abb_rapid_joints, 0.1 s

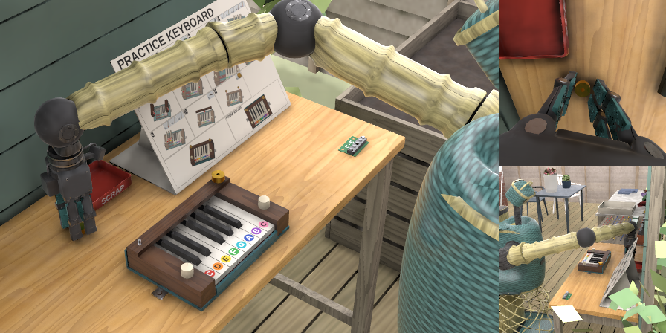R joints 108 -4 73 69 -66 -81 -3, 765 284 29, -1 0 -100, -95 32 1, 32. Torso joints 430. Camera -189 1017 1049, 47 -64 -61, -80 -60 0
MoveAbsJ [107.8,-4.3,73.5,69.2,-66.5,-80.7,-2.7], vmax, fine, tool0;
g_MoveTo 32.4;
Set_torso [430.0];

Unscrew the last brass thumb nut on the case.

MoveAbsJ [109.0,-4.1,73.6,69.3,-65.4,-81.3,-1.4], vmax, fine, tool0;
g_MoveTo 36.3;
